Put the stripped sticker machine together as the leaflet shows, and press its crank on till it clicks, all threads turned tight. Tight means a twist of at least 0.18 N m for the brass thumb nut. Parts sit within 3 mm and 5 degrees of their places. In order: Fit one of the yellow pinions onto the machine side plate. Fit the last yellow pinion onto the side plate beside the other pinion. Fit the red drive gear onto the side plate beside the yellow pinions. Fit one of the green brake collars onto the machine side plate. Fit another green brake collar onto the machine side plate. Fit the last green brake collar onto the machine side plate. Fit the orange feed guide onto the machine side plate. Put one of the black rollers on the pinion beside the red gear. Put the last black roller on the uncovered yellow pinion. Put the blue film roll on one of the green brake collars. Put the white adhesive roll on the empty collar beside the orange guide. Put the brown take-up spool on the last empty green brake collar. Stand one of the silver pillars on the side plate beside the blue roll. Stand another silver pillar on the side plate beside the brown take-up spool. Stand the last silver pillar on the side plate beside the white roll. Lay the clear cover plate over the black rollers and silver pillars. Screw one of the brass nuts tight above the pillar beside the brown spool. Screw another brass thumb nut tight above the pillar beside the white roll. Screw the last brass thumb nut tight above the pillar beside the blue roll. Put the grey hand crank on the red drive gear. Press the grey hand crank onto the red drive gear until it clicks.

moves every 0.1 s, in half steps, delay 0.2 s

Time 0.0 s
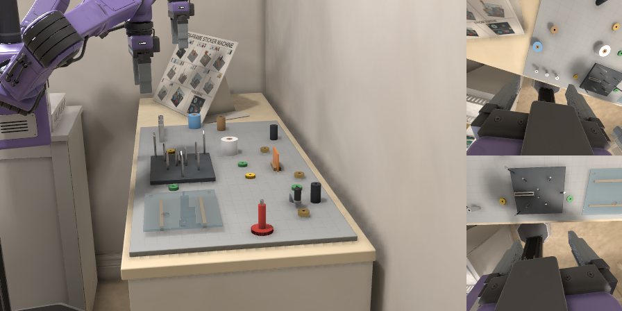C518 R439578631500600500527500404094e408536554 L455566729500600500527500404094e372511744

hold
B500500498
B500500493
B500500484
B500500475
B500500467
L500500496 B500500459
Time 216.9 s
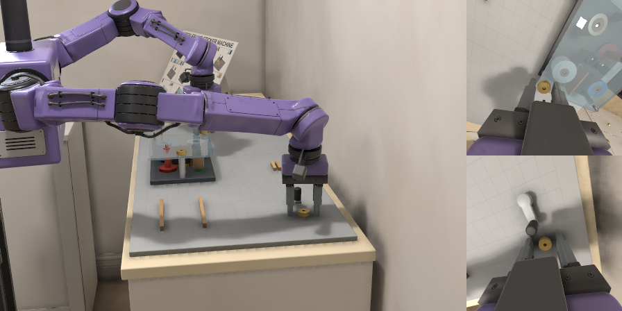C518 R532634563500599511600500496047e451566539 L474617661500600500413500451034e417543720

L500500500500358502500e488456465
L500498500500358502500
L500498500500358500500e486456459
L500498500500356500500
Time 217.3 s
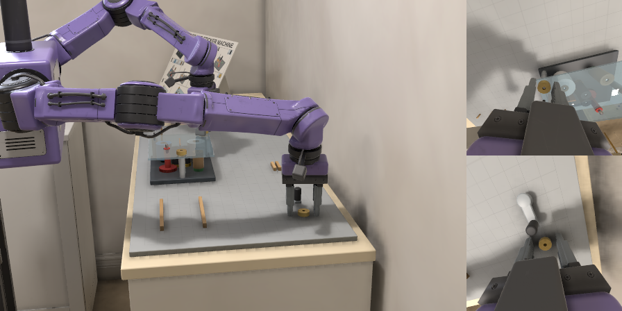C518 R532634563500599511600500496047e451566539 L474617661500600500479500402034e415535715

L500500500500356500500e484458453
L500500500500358500500
L500500500500358500500e483464447
L500498500500366500480
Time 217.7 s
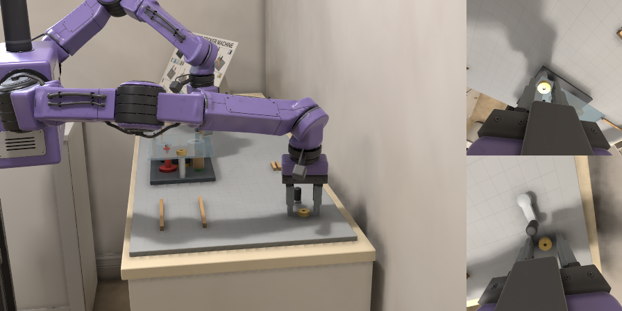C518 R532634563500599511600500496047e451566539 L474616661500600500560500420034e412527707

L500498500500404500500
L500498502500450500500
hold
L500498502500506500500
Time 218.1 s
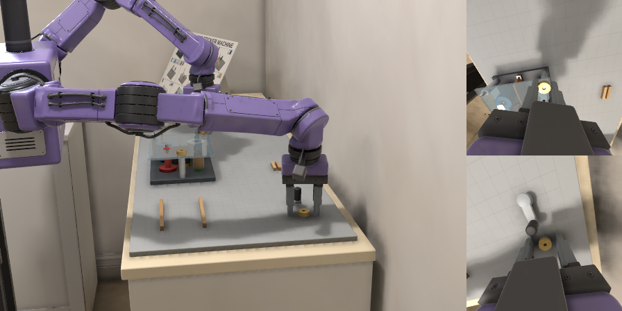C518 R532634563500599511600500496047e451567539 L474617661500600500598500479025e410522698

L500498502500548500500
L500498502500596500500e514522545
L500498502500630500500
L500498502500642500500e519540563
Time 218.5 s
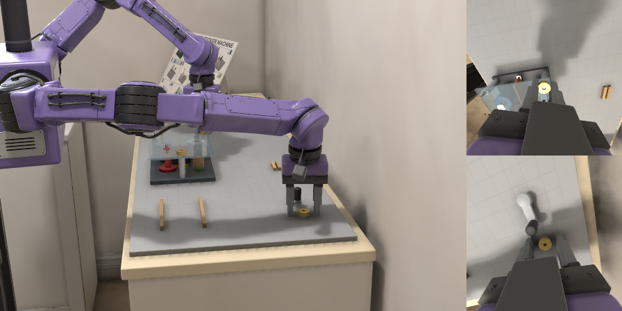C518 R532634563500599511600500496047e451567539 L474617661500600500595500468024e410521698

L500498502500644500500
L500498502500646500500e517548557
L500498502500646500500
L500498502500644500500e516552547
